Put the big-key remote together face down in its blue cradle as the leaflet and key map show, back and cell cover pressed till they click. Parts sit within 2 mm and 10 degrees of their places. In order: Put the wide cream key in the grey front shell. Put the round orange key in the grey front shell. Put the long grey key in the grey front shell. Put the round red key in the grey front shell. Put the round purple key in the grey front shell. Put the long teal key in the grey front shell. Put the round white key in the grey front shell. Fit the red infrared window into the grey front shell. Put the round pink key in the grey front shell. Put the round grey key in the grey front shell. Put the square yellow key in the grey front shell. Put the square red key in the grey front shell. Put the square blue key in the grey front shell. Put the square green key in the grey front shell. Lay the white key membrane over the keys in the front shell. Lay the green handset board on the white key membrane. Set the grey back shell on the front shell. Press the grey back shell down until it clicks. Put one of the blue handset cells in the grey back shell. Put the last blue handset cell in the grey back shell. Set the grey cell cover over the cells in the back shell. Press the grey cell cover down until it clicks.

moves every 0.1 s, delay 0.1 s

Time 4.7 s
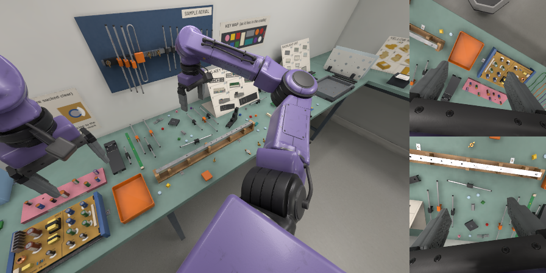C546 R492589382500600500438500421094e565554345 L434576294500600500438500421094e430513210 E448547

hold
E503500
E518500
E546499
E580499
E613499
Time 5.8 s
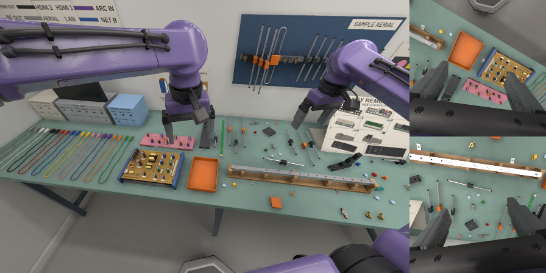C546 R605590343500600500401500490094e629554265 L501577323500600500401500490094e438514268 E494546

E581499
hold
hold
hold
hold
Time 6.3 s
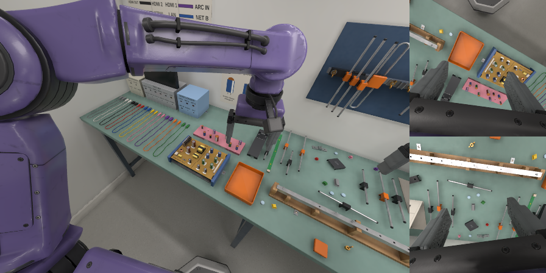C546 R638590301500600500403500525094e634554220 L533577318500600500403500525094e455514288 E514546

hold
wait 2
L493506506500504500460
L486512513500508500460
L475522523500516500460
L467528532500523500460
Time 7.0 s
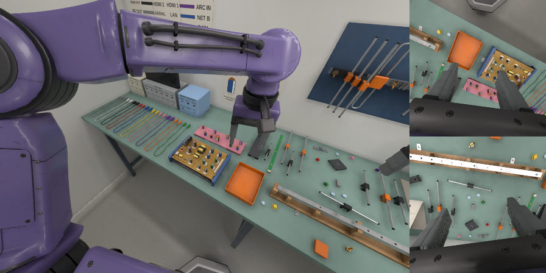C546 R638590301500600500403500525094e633554219 L531579321500600500405500530054e454514290 E514546

L460535538500533500468e465524533
L457538542500540500500e461531536
L455540543500546500500e459537536
L454541544500549500500e461540532
L454541544500551501500e462542528
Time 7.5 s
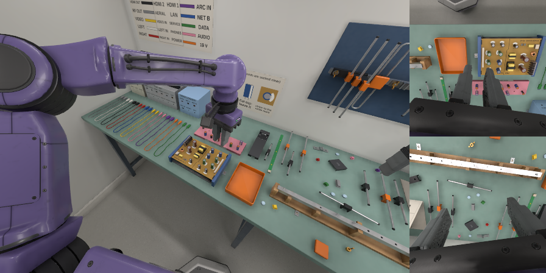C546 R638590300500600500403500525094e634554219 L515594337501600499432501573022e440524302 E514546

L454541544501551501500e464544524
L454540545501549500500e467544520
L454540544501546500500e470543515
L457538541501539500500e475539511
L461534537501532501500e481533508
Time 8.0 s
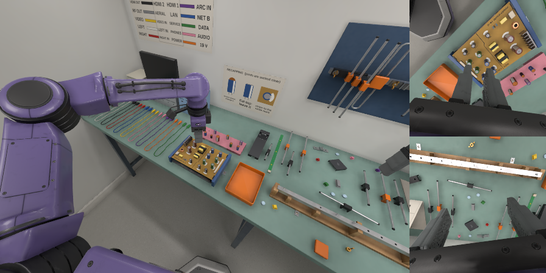C546 R638590300500600500403500525094e634554219 L496611355500600499496501600022e425542312 E514546

L469527529501523500500
L477520522500516500500
L487512513500509500500
L494505506
hold
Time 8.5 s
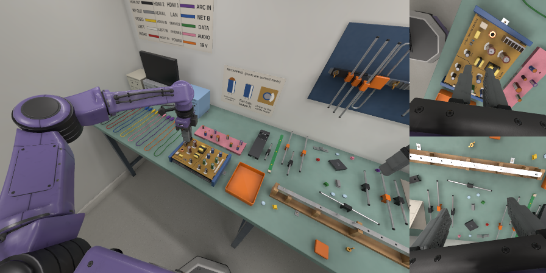C546 R638590300500600500403500525094e634554219 L485621366500600499525501597022e420553315 E514546

hold
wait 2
B500500499
B500500495
B500500488
B500500481
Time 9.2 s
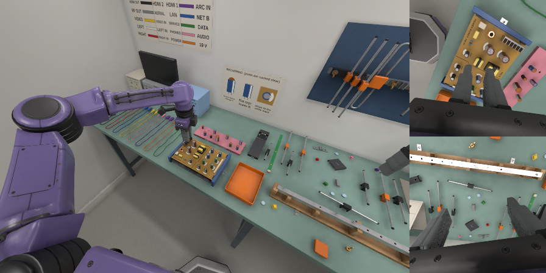C546 R638590300500600500403500525094e634554219 L485621366500600500525500597022e419553315 E514546

B500500474
R501500499 B500500468
L501500500 B500500462
R500500498 L501500500 B500500457
B500500452
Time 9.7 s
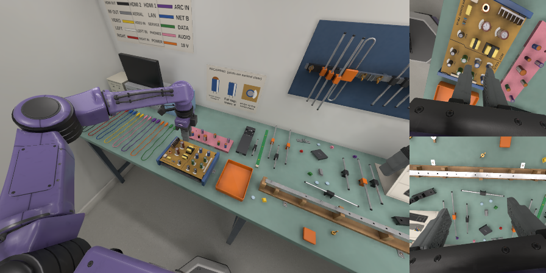C546 R638590300500600500403500525094e634554221 L485621366500600500525500597022e418553313 E514546

B500500446
R501500499500501500500 B500500441
L501500500 B500500435
B500500431
B500500427
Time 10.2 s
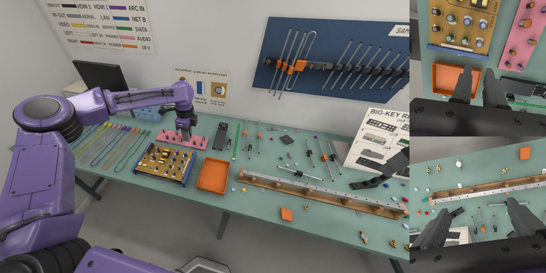C546 R638590300500600500403500526094e634555222 L485621366500600500525500597022e417553313 E514546

L501499499 B500500424
B500500420
R500499499 B500500417
B500500414
B500500412
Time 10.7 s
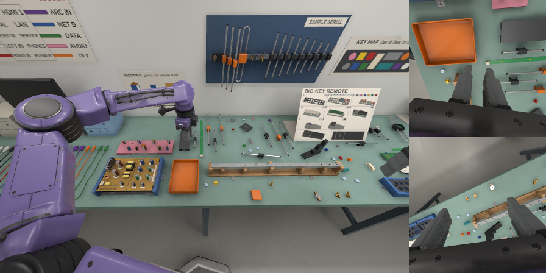C546 R638590300500600500403500526094e633555223 L485621366500600500525500597022e417553312 E514546

R500500499 B500500410
B500500409
R500500499 B500500409
B500500408
L500500500 B500500408
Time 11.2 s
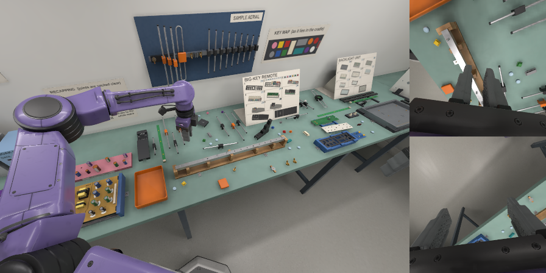C546 R638590300500600500403500526094e633555223 L485621366500600500525500597022e417553312 E514546

B500500409
B500500411
B500500412
B500500413
B500500416
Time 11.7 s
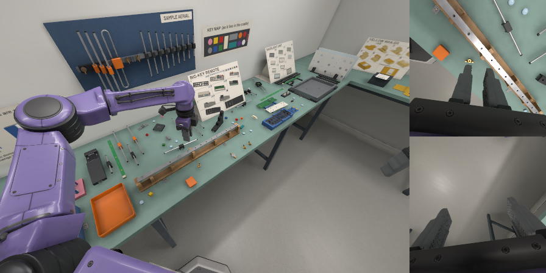C546 R638590300500600500403500526094e633555222 L485621366500600500525500597022e417553312 E514546

B500500419
B500500423
B500500426
B500500431
B500500435
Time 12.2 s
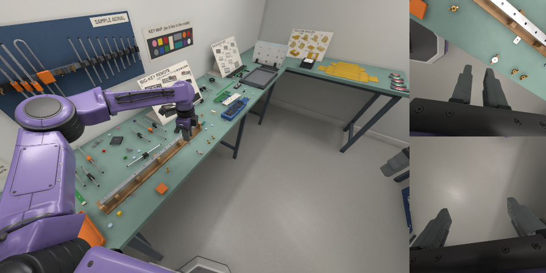C546 R638590300500600500403500526094e633555222 L485621366500600500525500597022e418553313 E514546

R499500501 L499500499 B500500440
B500500445
B500500451
B500500456
R499499500 L498500500 B500500462
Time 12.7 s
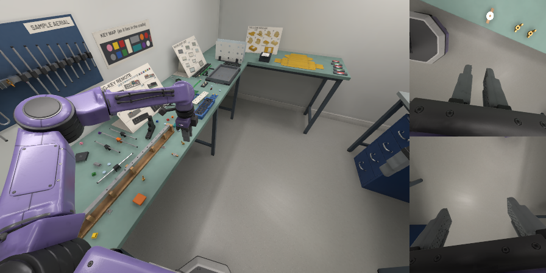C546 R638590300500600500403500526094e633555219 L485621366500600500525500597022e420553315 E514546

B500500468
B500500474
R499500501 B500500480
R499500501 B500500487
R499500501 L499500501 B500500494
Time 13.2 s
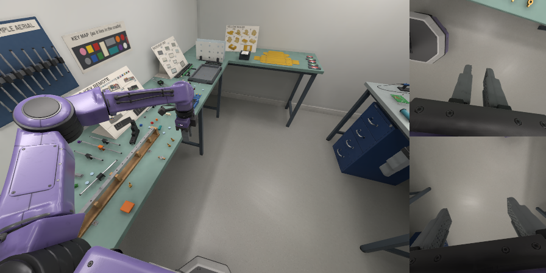C546 R638590300500600500403500526094e633554219 L485621366500600500525500597022e419553315 E514546

B502500499
B508500500
R499500501 L499500500 B515500501
B523500500
B530500501
